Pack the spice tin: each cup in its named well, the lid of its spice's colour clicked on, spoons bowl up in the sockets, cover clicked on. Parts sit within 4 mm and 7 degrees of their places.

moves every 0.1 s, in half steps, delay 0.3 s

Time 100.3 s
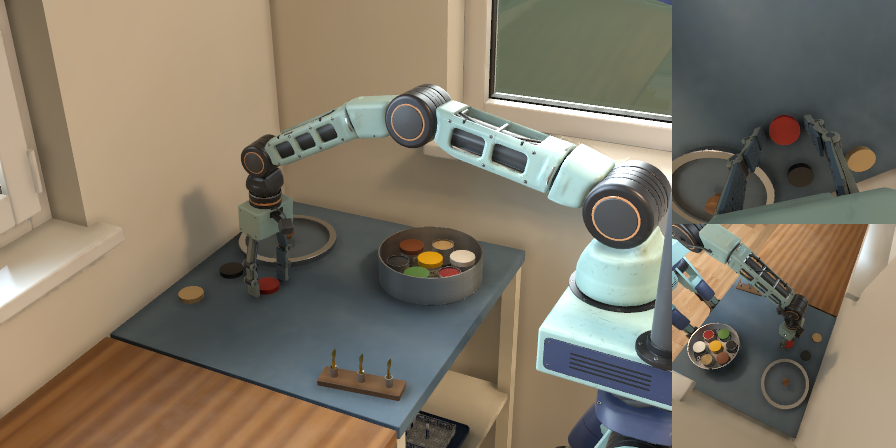C528 R453742641494600505433499426066e529640598

R500500500500500500490
R500500500500500500490
R500494500500502500490
R502466500
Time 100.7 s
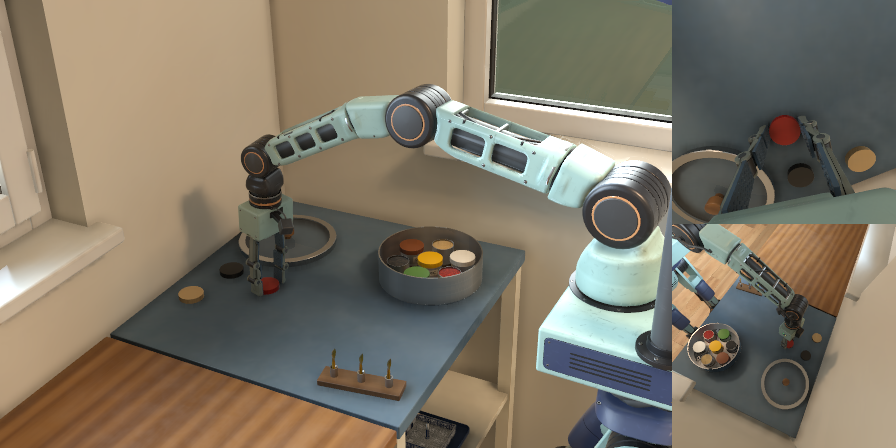C528 R453742641494600505433499426050e529640598

R508436498500504500500
R532422497500506500500
R556426494500506498500e544402497
R580444490500508498500
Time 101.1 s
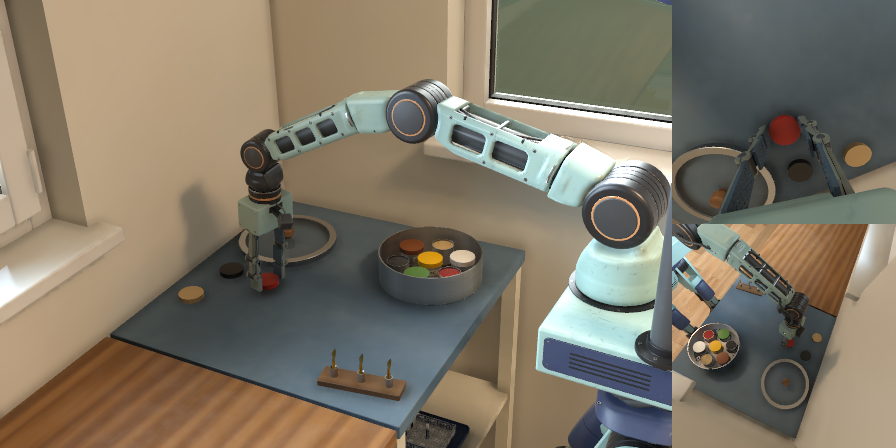C528 R453735641494600505432499427050e530634598

R594468487498508498500
R604486487498508498500
R604494487498508498500
R604498487498508498500
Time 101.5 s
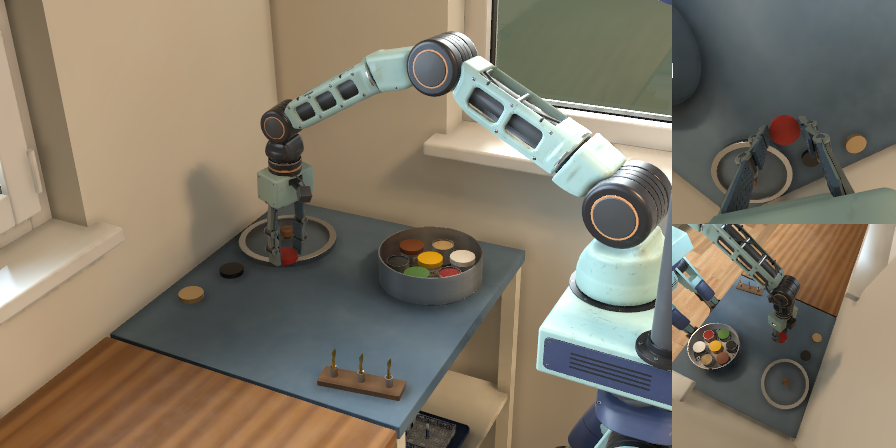C528 R470723639494600506428500431050e541612596

R606498487500510498500
R604496487500508498500
R606498487498508498500
R606498489498508498500
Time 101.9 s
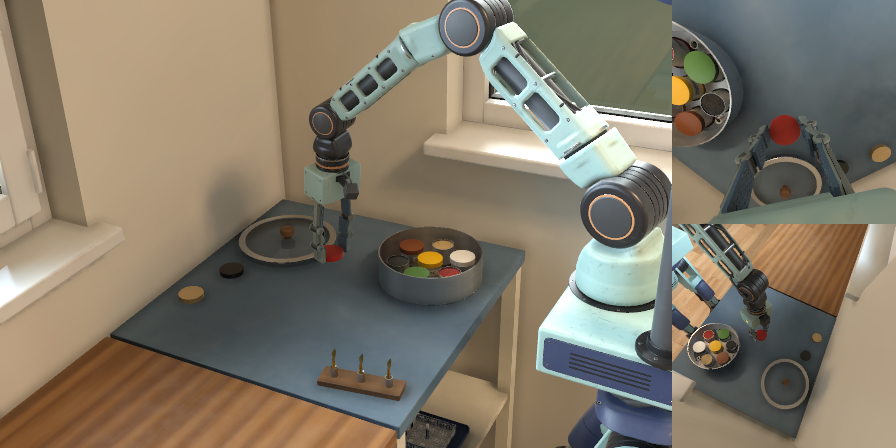C528 R492722637494600506423499436050e553597593

R606498489498508498500
R604496487498508498500
R602496487500508498500
R600500487500508498500
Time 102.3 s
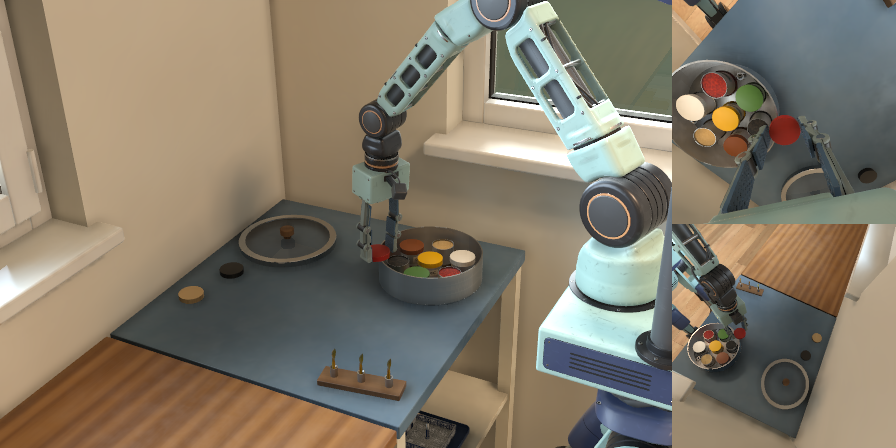C528 R519721634495600506419499441050e565588591

R600506489500508498500
R582518492498508498500
R556530494498506500500
R528532497
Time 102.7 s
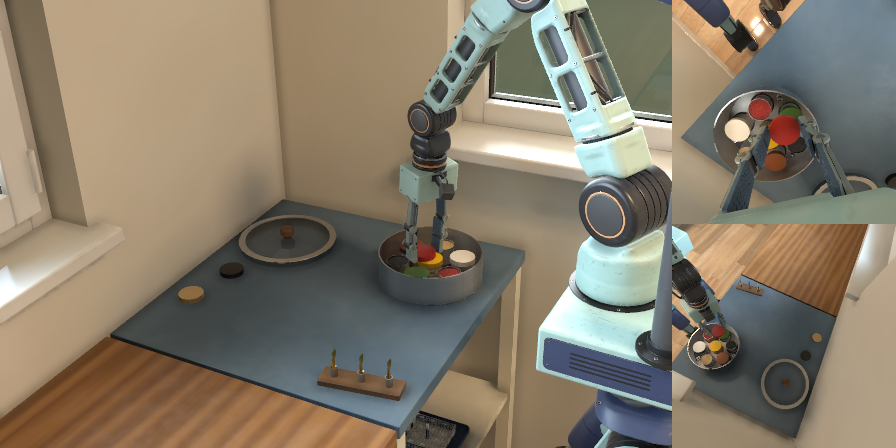C528 R538721632495600507416500446050e576582587

R510524498500502498500
hold
R498504500
hold
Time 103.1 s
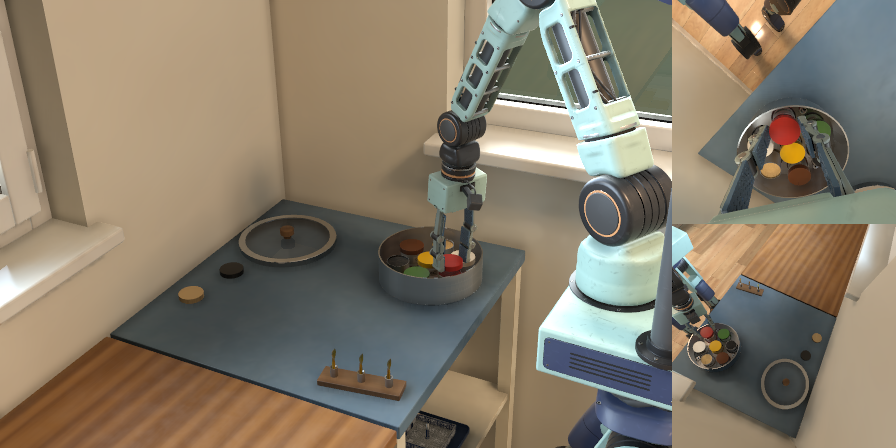C528 R546727631496600506414500448050e577583590

hold
hold
R498508500502500502500
R498516500
R500520500
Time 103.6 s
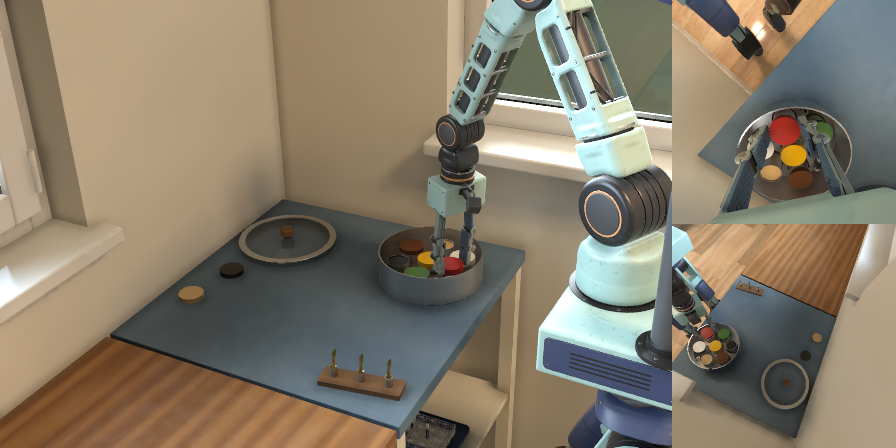C528 R546728631496600506414500449050e576583590

R500516500
R500512500
R500508500500500500510
R500504500500500500507
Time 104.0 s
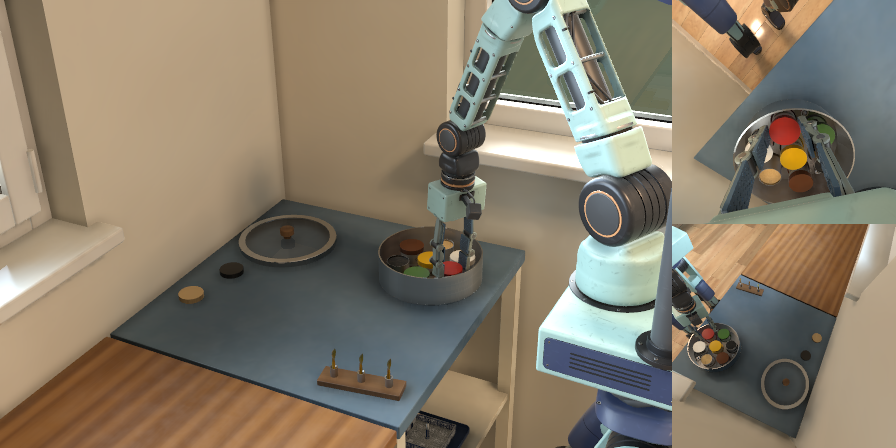C528 R546731632496600507414500449050e574585593

hold
hold
R500498500
R500486500
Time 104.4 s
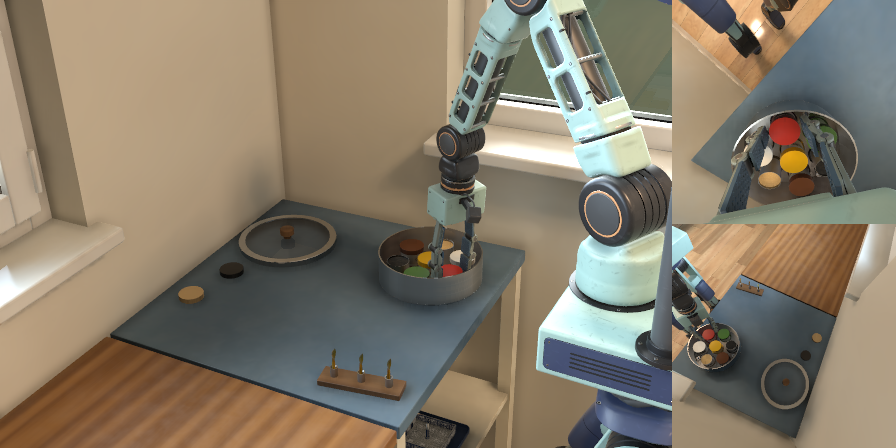C528 R546732632496600507414500449057e574585593

R500474500
R500480500
hold
hold
R500500500500500500477
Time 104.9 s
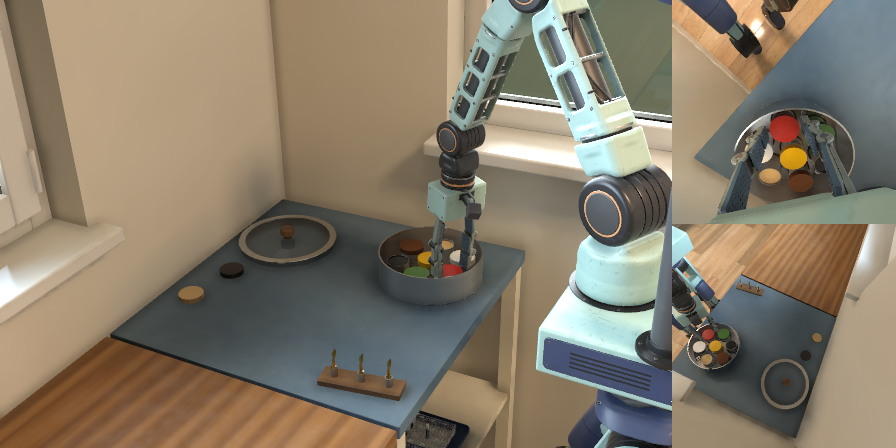C528 R546729631496600507414500449057e576583591

hold
hold
hold
R498502502
